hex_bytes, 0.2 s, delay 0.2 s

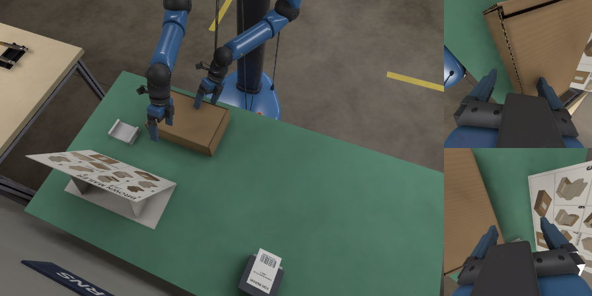R -270 879 495, -15 92 -36, -36 -39 -85, 92. L -124 980 676, -39 86 -33, -66 -51 -55, 88. Base. Camera 1850, -5 90 43, 100 5 0

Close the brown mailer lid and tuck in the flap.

80080080080080080004E808813797800800800119800800800
